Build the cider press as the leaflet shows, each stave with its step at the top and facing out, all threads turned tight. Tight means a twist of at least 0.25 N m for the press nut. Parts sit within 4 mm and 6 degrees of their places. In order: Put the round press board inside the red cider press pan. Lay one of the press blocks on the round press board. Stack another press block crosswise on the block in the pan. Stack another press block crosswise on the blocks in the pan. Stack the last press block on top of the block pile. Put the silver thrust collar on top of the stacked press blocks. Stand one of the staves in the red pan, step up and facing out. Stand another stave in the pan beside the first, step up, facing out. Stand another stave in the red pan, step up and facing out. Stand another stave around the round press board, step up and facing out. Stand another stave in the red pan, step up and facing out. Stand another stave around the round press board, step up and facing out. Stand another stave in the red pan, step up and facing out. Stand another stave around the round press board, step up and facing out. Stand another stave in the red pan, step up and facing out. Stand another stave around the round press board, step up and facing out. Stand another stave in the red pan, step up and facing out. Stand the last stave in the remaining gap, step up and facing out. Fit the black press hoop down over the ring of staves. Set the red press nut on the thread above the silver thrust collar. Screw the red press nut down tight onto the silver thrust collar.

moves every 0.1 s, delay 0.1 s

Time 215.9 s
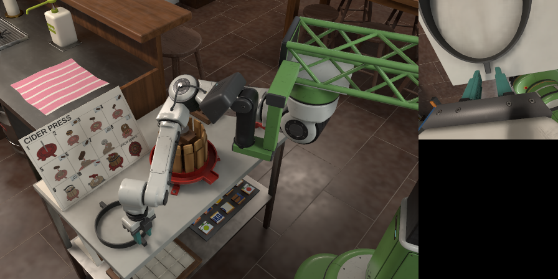C544 R444783430500600500568500574032e482685496

R497514501
R497516502
R497517503
R497514503500501500468
R498510502
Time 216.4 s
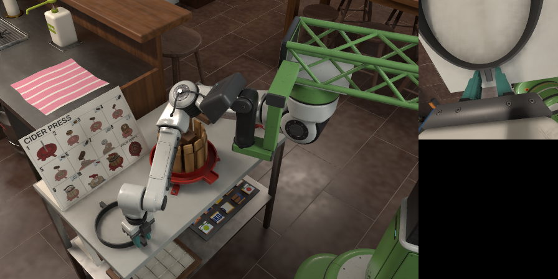C544 R443791430500600500568500574032e483691495

R499505501
R499502501
hold
hold
hold
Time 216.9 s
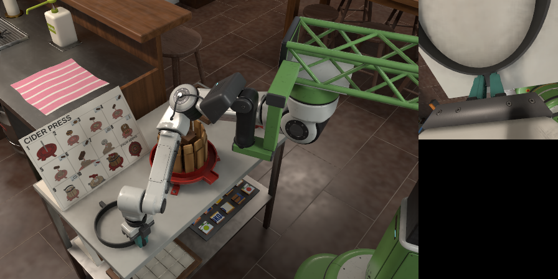C544 R442794431500600500568500573014e483693494

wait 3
R500496500499500499500
R500492501497500497500
R499483501495500494500e501489506
R498476502493500492500e501486507
R496466504489500489500e504486512
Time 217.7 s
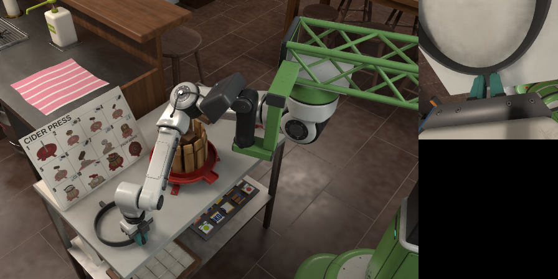C544 R442790431505600495568500573014e483691496

R494459506487500486500e505489512
R490455509486500484500e503494507
R487454511485500483500e501497502
R484455514484500483500e496500494
R483457516485500484500e493502488
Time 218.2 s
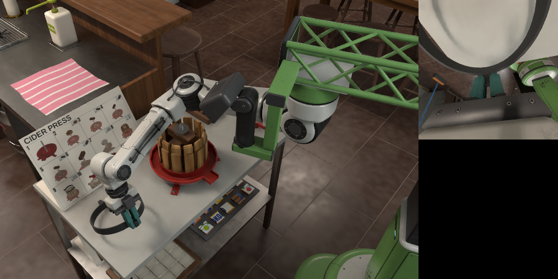C544 R438770435531591471568500573014e485687500

R485461515487500486500e491500484
R487464512490500489500e491496483
R492463510494501494500e495489494
R498462510498502498500e501482508
R502460520501505501500e510478525
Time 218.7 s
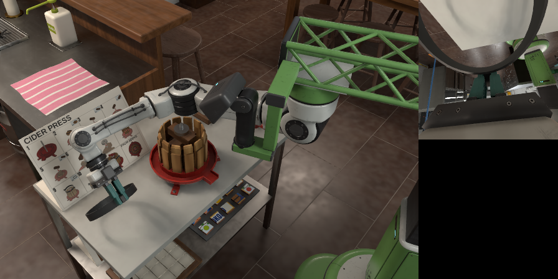C544 R431751441550573453568500573014e481686494

R504460529501508501500e519476535
R506460537501511501500e523475539
R507463540501511500500e524478536
R507464541501511500500e525479532
R506462542500512501500e526476530
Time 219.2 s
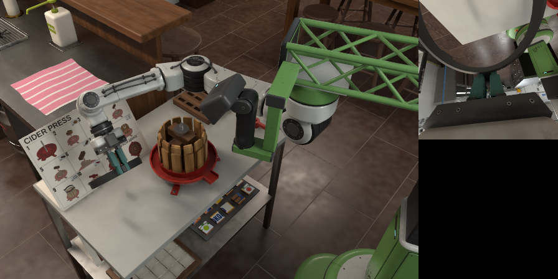C544 R434729457543572446579499562014e490675510

R507465542501512501500e528479528
R507464542501512501500e527480525
R509466542501513500500e529479523
R512469543500515500500e534479524
R517472544500517501500e542482527
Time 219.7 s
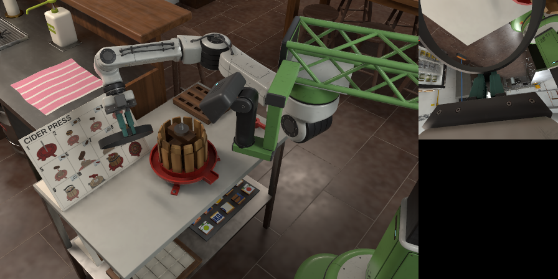C544 R437711479529572437591500542014e505664525

R521477544501519501500e547483527
R525483544501521500500e554486526
R527488543501523500500e558488524
R529491542501524500500e561497522
R530493540501523500500e561501517
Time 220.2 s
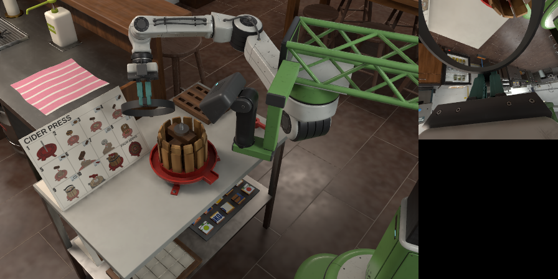C544 R447701500507572431599500510014e532656539

R529498535501523500500
R528502529501523500500
R528509520501524500500e559493502
R526515513501524500500e557492498
R524519504501522500500e550492495
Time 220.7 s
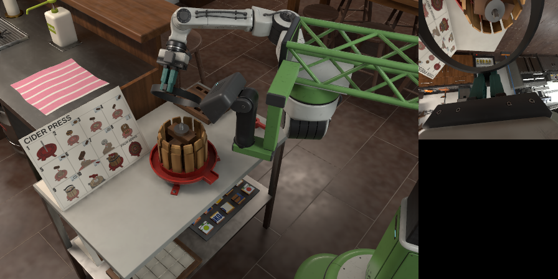C544 R464701520474572436593500462014e564655545

R521522497501519499500e541491493
R515520493501514499500e529490493
R510515493501510499500e517493495
R506509496500506499500e508495497
R504504498500503499500e503495498
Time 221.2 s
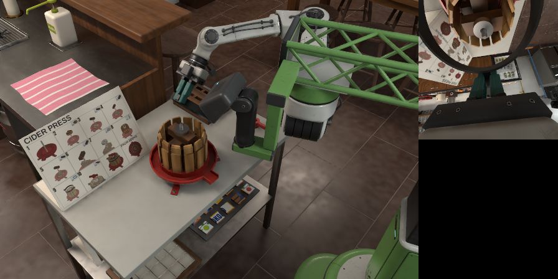C544 R473712519455572448576500435014e583652542

R502501499501501500500e501494498
hold
R500499500
R500498501
hold
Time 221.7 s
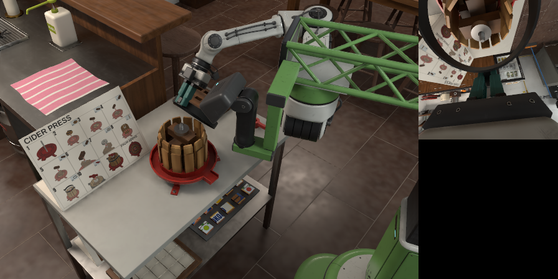C544 R474713518453572449574500433014e585651542

hold
hold
hold
R500499500501500499500
R500499499
hold
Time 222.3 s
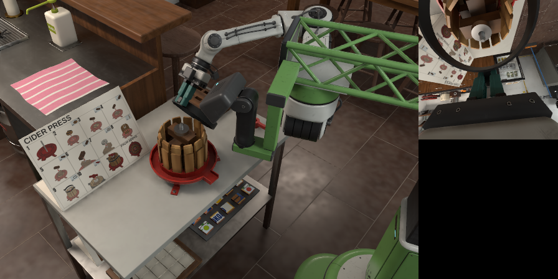C544 R474713518453572449574500433014e585651542

hold
hold
R500495500500500500500
R499491500499501501500
R497490498499501501500
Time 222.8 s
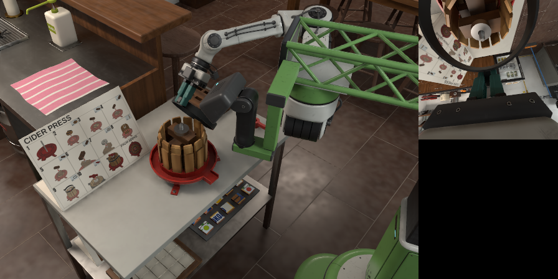C544 R474712518453572449574500433014e585651541

R494492495499500501500
R493498493
R494503494
R496506494502500498500
R496507494504500497500
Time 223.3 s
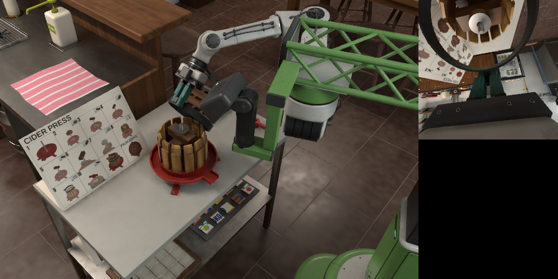C544 R471711515452570448574500433014e583652542

R492510491506500494500
R489514487508500492500
R486517484510500490500e466484499
R486519484512500489500e463496501
R486522484513500489500e461500501
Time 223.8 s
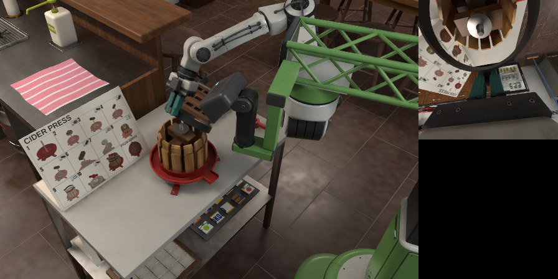C544 R465719509464584460574500433014e570642541

R487523485513500489500e459505500
R488524487513500489500e458512500
R489525488512500488500e459517500
R491524489511500489500
R493523491511500490500
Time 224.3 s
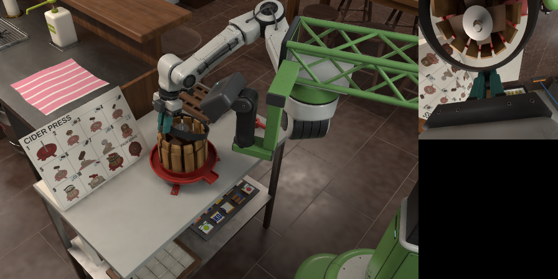C544 R459730503482596481574500433014e547646541

R495520494509501492500
R496517496507501494500
R497515497506500495500
R498514496506500495500
R498513497505500495500
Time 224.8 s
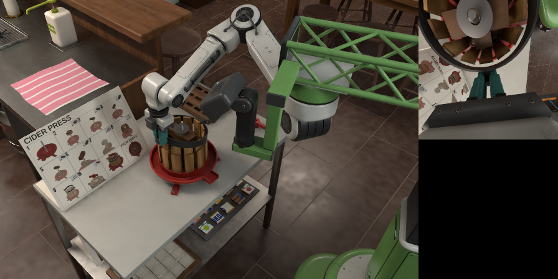C544 R456742499498600499574501433014e529648536

R498513498505500495500
R499514498506500494500e479504490
R499514498506500494500e480504490
R500514500506500495500e482506491
R500512501506500495500e483506491
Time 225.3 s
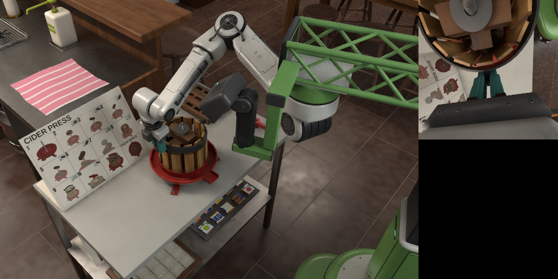C544 R456750498509599510574500433014e517650530

R500509500504500496500e489504494
R500505500502500498500e494501496
hold
hold
hold
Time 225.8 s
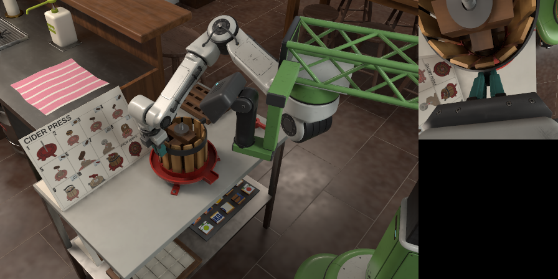C544 R456753499514598515574500433014e512652527

R501501499500500500513
hold
hold
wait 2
R500500500
hold
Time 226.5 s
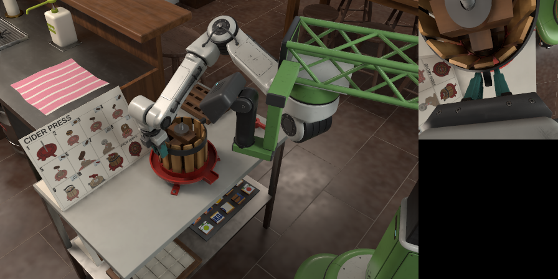C544 R456754498514598515574500433027e511653527

hold
R499496499
R498490498
R498479497
R498467497500502500500
R506462503500506501500e518487508
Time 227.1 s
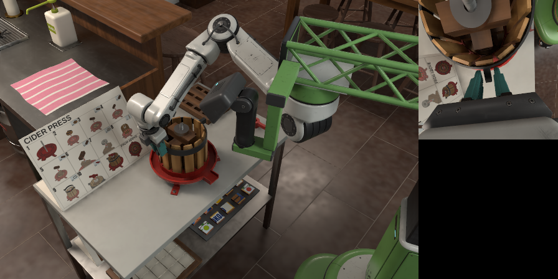C544 R455751498514598515574500433027e512650527

R519464514499511501500e535495520
R533471527498516501529e548499526
R543478536498520502500e561501528
R549486541498523503500e567506526
R552494543498524502500
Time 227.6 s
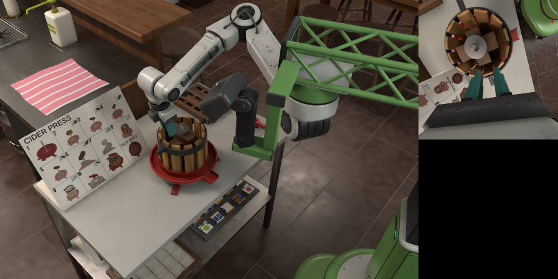C544 R464733505514598511560500420027e532646536

R551502542499523502500
R550509542499522502500
R549517542499522503500e559506503
R548524541500521503500e554509500
R545529539500521502500e549515499
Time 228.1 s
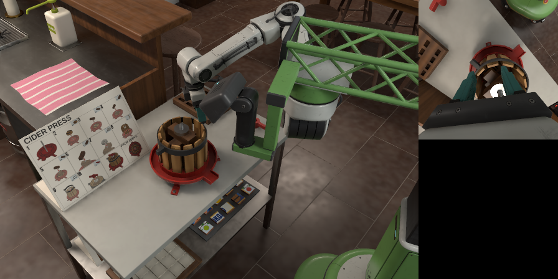C544 R491734528512599503522500402056e567649543

R544533537500520502500e545519497
R543535537501520503500e541521495
R543535537501519503500e540521493
R543535538501519502500e537521492
R543535537501519502500e531524492
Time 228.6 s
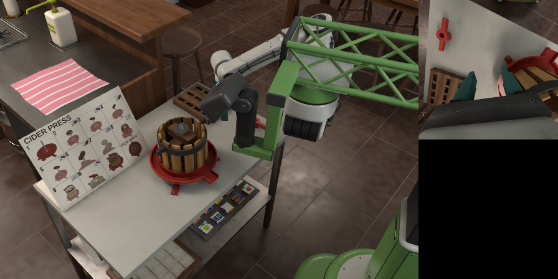C544 R517752551507600499480500402056e592659541

R542535537501520502500e529523491
R543535538501520503500e527525490
R541534536502519502500e522524491
R538531534502517502500
R531526528502514501500
